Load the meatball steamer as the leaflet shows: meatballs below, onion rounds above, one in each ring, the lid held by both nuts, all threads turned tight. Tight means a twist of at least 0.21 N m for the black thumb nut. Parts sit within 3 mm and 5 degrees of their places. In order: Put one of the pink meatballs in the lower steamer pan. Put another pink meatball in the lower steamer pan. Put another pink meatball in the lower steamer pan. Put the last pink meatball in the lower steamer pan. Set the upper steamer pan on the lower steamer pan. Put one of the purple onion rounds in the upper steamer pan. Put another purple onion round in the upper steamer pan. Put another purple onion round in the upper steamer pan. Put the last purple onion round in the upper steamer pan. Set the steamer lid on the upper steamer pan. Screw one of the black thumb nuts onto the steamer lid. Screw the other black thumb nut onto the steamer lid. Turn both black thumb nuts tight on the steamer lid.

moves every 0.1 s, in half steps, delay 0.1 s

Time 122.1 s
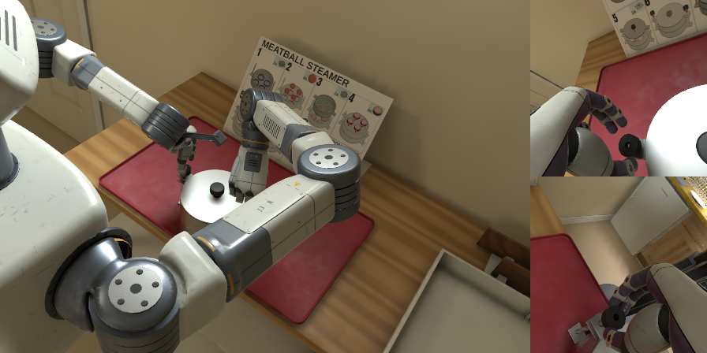C545 R516698424500600500490500401021t514529624i524566625m506565624r490543556l478542551e539627377 L476699453500600500490500401038t515479625i524426626m506427625r490460566l479461559e400639467

R500512500 L500524500
L500514500
R500506500
hold
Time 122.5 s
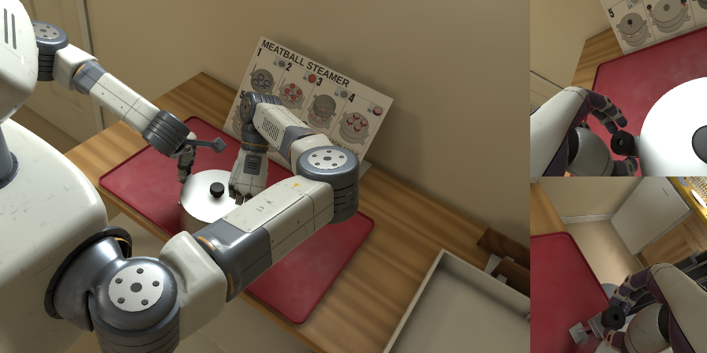C545 R516700424500600500490500401021t514529624i524566625m506565624r490543556l478542551e539628378 L476702453500600500490500401038t515479625i524426626m506427625r490460566l479461559e401640467

hold
hold
R502508501t502509498i499494498m500496498
R502516501
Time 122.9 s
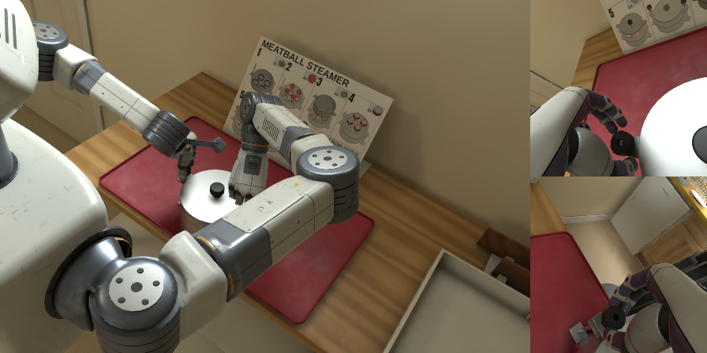C545 R516701424500600500490500401022t514529624i524566625m506565624r490543556l478542551e539628378 L476702453500600500490500401038t515479625i524426626m506427625r490460566l479461559e401640467

R500514500
hold
hold
Ri499493499
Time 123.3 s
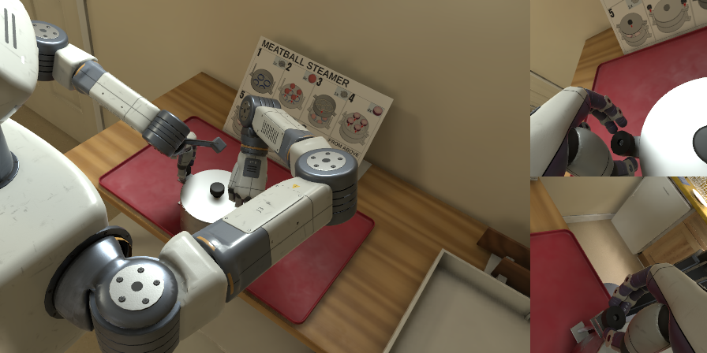C545 R516702424500600500490500401022t514529624i523566625m506565624r490543556l478542551e539629378 L476702453500600500490500401038t515479625i524426626m506427625r490460566l479461559e401640467

hold
L500502500t500489500i500511500m500511500
Rm500495498 Lt500494499i500503499m500502499r500500499
Lt500496500i500504500m500503500r501500500
R502500501500502500500 L500500500500502500500t500497499i500502499m500501499
Lt501491498i500507499m500506499r500500499l500499499
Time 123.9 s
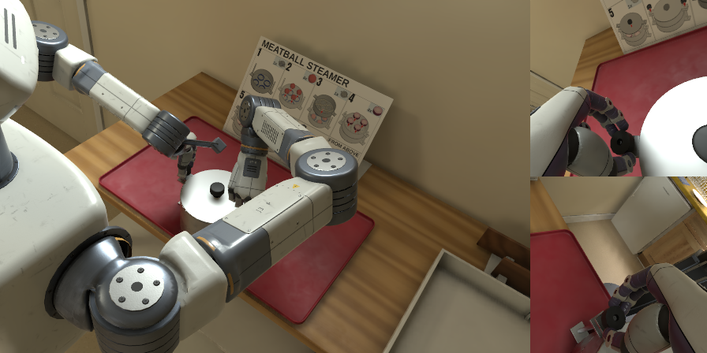C545 R516702424500600500490500401022t514528624i523566625m506565624r490543556l478542551e539629378 L475702453500600500490500401028t515474624i524432625m506431625r490460566l479461559e401640467

Rt503511497i499493498 Lt501484496i499509498m500508498r499500497l501500497
R502500501500502500500t503513497i499492498m500494498 Lt501483495i499508498m500508497l501500497
Rt503515496i499491497m500493497 L499500502500502500500r500500497l501500497
R500500500500526500500 L501500503500526500500i499507498r500500497l501500497
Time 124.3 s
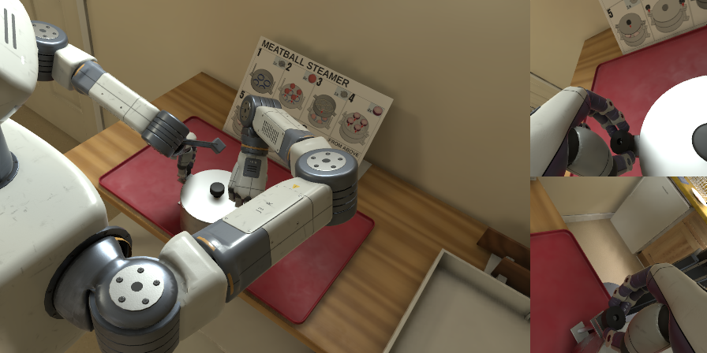C545 R516702424500600500488500401022t514529624i524566625m506565624r490543556l478542551e539629378 L475702453500600500489500401022t515472624i524435625m506434625r490460563l479461557e400640467

R500502500500570500500 L501500503500570500500m500507498
R502500501500604500500m499493498e537516458 L501500503500604500500r500500497l500500498e406462512
R502500501500616500500 L499500502500616500500
R500500500500614500500e552506430 L499500502500616500500r500499497l500499498
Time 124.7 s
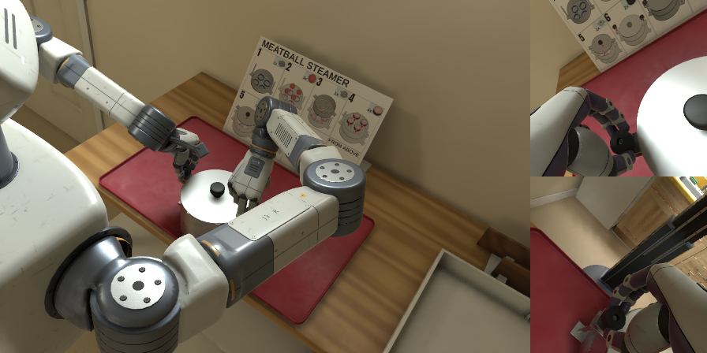C545 R516702424501600500441500419021t514529624i524566625m506565624r490543556l478542551e545632370 L475702453499600500442499419022t516472624i524436625m506435625r490460560l479461554e385634469

R500500500501604503500 L502500501498606499500e433454499
R500500500501594503500 L502500501498596499500
R500500500501582503500 L501500503499582497500r500499498l500499499
R498500499502566501500e529494443 L501500503499566497500e503452499
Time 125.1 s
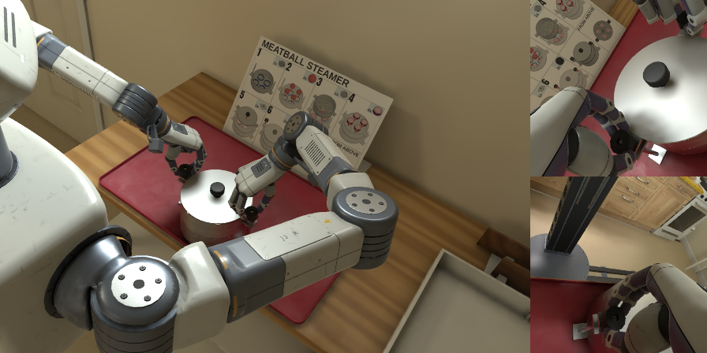C545 R516702424501600499403500477021t514529624i524566625m506564624r490543556l478542551e554633356 L475702453498600500403499477021t516472624i524436625m506435625r490459558l479460552e376625468

R498500499502558501500 L501500503498558499500
R498500499502556501500 L501500503498556499500t499484495r499499499l500499499
R500500500502556501500 L502500501498558499500
R500500500500556500500e515484458 L502500501498558499500e509524500
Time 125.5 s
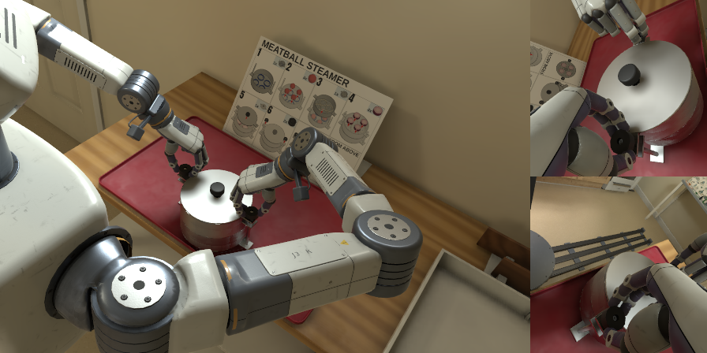C545 R516702424500600500402500519021t514529624i524566625m506564624r490543556l478542551e558631346 L475702453499600500402499518021t516471624i524436625m507435625r490458556l478458551e379620468

R498500499500556500500 L502500501498558499500
R498500499502556501500 L502500501498558499500
R500500500502556501500e507462472 L503500499498558499500e511530501
R500500500500558500500t505515496i498492498 L503500499500558500500
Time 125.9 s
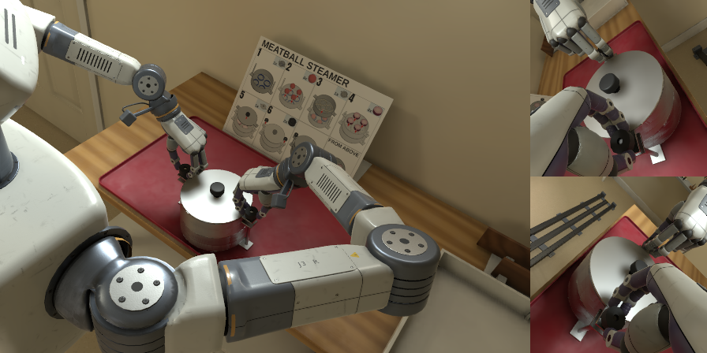C545 R516702424500600500417500555021t514529624i524565625m506564624r490543556l478542551e561626339 L476702453500600500416500555021t516471624i524436625m507435625r490458556l478458551e381627469

R500500500500558500500e500444491 L503500499500558500500
R500500500500556500500 L503500499500558500500
R500500500499554502500 L503500499498556499500
R498502499499552502500e494468508 L503500499498552499500
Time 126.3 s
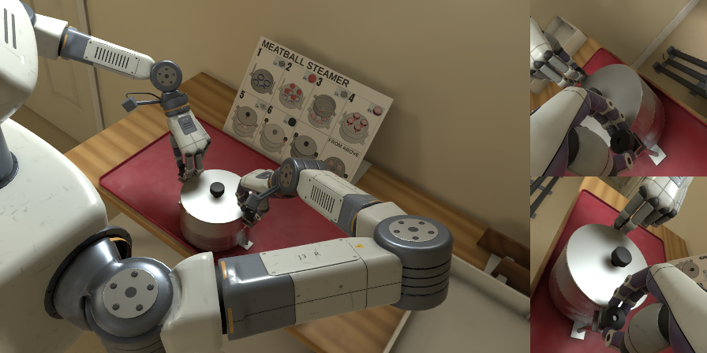C545 R516702424501600500445501583021t515528624i523566625m506564624r490543556l478542551e560615339 L476702453500600500444500583021t516471624i524436625m507435625r490458556l478458551e389632469

R496502498499550502500e503510490 L504500497500550500500
R497502501500548500500e511548479 L504500497502550501500e549500496
R499500502500548500500e511564479 L504500497499550502500t498484495r500499500
R499502502500562500500 L504500497499560502500
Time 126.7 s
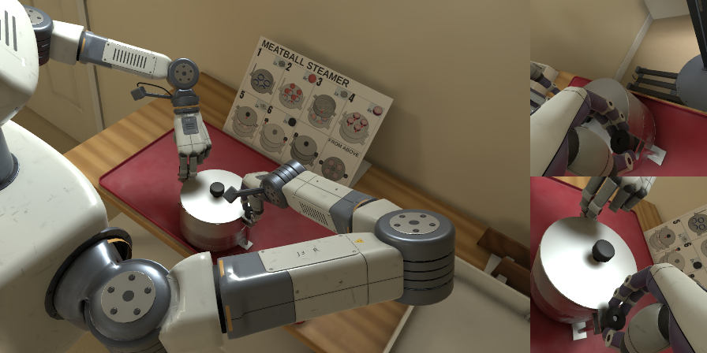C545 R516702424500600499475501597021t515528624i523565625m506563624r490543556l478542551e561620336 L476702453500600500476500597021t516472624i524436625m507435625r490458556l478458551e398633468

R499502502500580500500t503516496m501495498 L504500497500576500500
R499500502501594498500 L502500496500592500500e586500481
R499502502501606498500 L502500496500606500500
R499502502500614500500 L503500495500616500500e586488472
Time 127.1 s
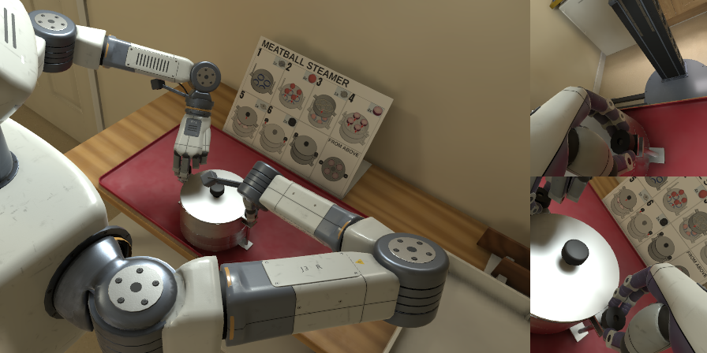C545 R516702424500600499531501595021t513528624i523565625m506564624r490543556l478542551e560630341 L476703453500600500530500595021t516472624i524436625m507435625r490457556l478458551e413633465

R501500503500620500500 L503500495500620500500
R501500503501610498500e457534593 L503500495501610503500e561482473
R499500502499570497500 L502500496501568503500
Rt506516495i499493498
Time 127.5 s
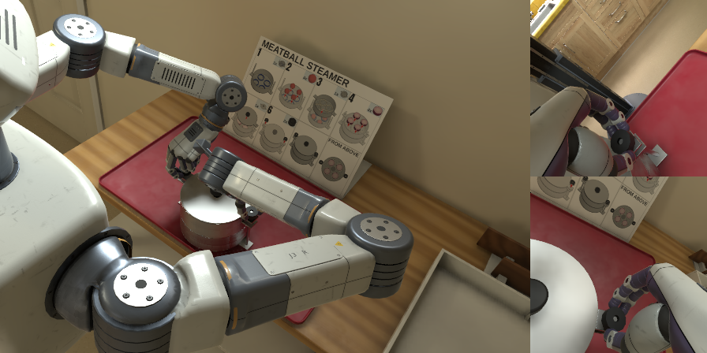C545 R516702424500600501588500548021t512528624i523565625m507564624r490543556l478542551e553637356 L476703453500600500588500548021t516472624i524436625m507435625r490457556l478458551e424630460

L502498496500506500500
hold
R499500502t506515496 Lt497485496
Rt503507499i500497499m500497499 Lt499493498i499503499m500503499
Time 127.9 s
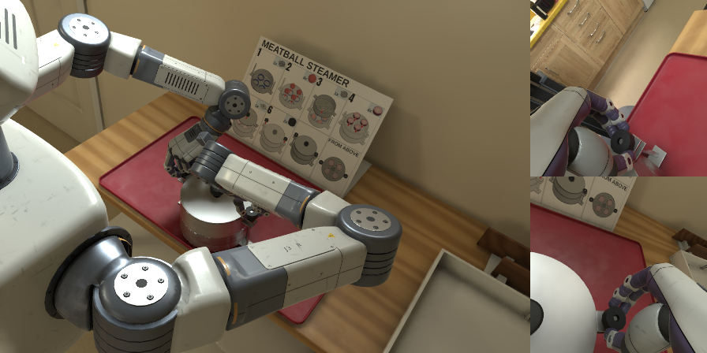C545 R516702424500600500590500543021t513529624i523565625m507564624r490543556l478542551e553637357 L476703453500600500590500543022t516472624i524435625m507435625r490457556l478458551e424630460

Rt500499500i500501500m500501500 Lt500501500i500499500m500499500
Rt500498500i500502500m500502500 L504500497500498500500t500502500i500498500m500498500
R499500502500498500500t500496500i500504500m500504500 Lt500504500i500496500m500496500
R500502500500470500500t501494500i500506500m500506500r500499502l500499502 L501500498500470500500t499505500i500495500m500495500r500501502l500501502
R503502499497426501500t502495500i500504500m500506500r500499504l500499503 L500500500500426500500i499495500r500501504l500501503e466508514
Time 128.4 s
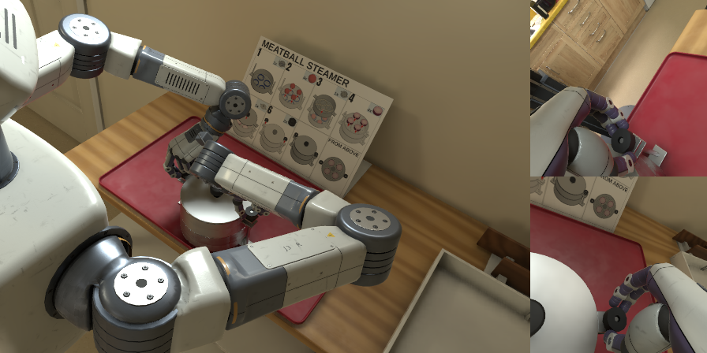C545 R516703424500600501587500549030t513524624i523570625m507569624r490542556l478542551e554637356 L476703453500600500587500549030t516476624i524431625m507430625r490457556l478458551e424631460

R503500499498394499500r500497505l501498506 L499500502500392500500r500503504l501502506
R501498498500382500500m500501500r500499506l501499504e537462406 L499498502500382500500r500501506l500501504
R501498498500388500500t501500500m500500501l500500502 L499498502500388500500t499501500r500500504
R503498499500394500500r500500504l500500502e519446445 L498498504500396500500r500500504l500500502e416502524
